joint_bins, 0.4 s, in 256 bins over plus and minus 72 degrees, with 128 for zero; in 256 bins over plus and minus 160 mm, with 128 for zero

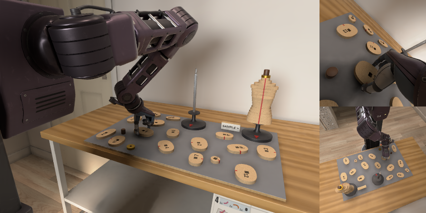R joints 103 17 -142 125 39 -70 143, 430 -79 29, -1 0 -100, 97 -26 0, 36, tips 13 5 105, 13 71 105, 5 36 57, -8 34 52, -17 33 46. Torso joints 666. Base. Camera -207 -421 360, 87 37 -31, 39 -92 -1

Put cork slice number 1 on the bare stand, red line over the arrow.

126 129 129 127 127 127 126 158 128 119 128 128 138 128 128 128 130 128 128 129 127 128 129 128 128 128 128
